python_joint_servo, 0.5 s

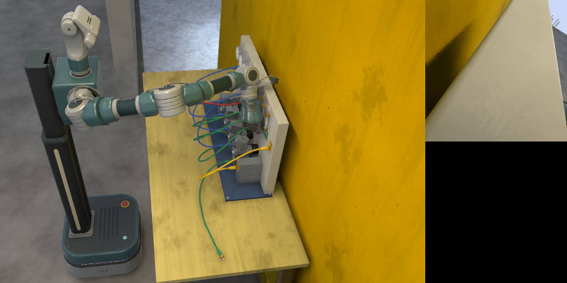R joints 110 18 -115 49 -93 96 -58, 710 -208 231, 17 13 -98, -6 -99 -14, 1, tips 18 36 106, 19 57 108, 7 45 63, -10 43 56, -22 42 51. Torso joints 625. Base. Camera 311 -1386 1295, 14 72 -68, 99 -15 5
arm.servo_j([1.924, 0.316, -2.015, 0.856, -1.615, 1.684, -1.010])
arm.gripper.move(0.001)
arm.move_thumb(0.018, 0.036, 0.106)
arm.move_index(0.019, 0.057, 0.108)
arm.move_middle(0.007, 0.045, 0.063)
arm.move_ring(-0.010, 0.043, 0.056)
arm.move_little(-0.022, 0.042, 0.051)
torso.move(0.625)
base.move(0.000, 0.000, 0.000)

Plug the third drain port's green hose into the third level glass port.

arm.servo_j([1.917, 0.303, -2.015, 0.828, -1.618, 1.679, -1.021])
arm.move_thumb(0.023, 0.057, 0.093)
arm.move_index(0.023, 0.037, 0.094)
